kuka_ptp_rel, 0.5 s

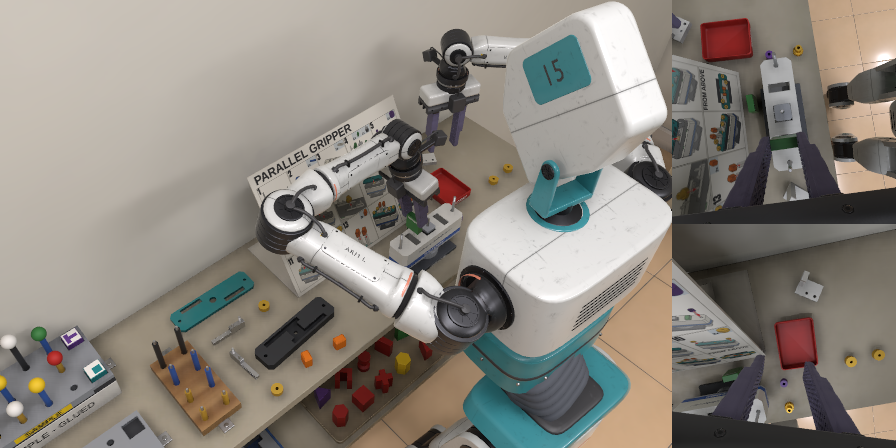R joints 107 36 -96 89 -76 94 67, 500 -180 1023, 0 0 -100, -26 -97 0, 52. L joints 109 29 -97 114 107 -72 -2, 372 17 1006, 1 -25 -97, -100 -8 1, 35. Torso joints 358. Base. Camera -320 747 2070, 54 -40 -74, -60 -80 0

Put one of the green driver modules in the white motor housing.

L: PTP_REL {A1 -3.31, A2 0.17, A3 -2.41, A4 1.66, A5 -4.75, A6 2.85, A7 1.27}
L: GRIP(0.0)
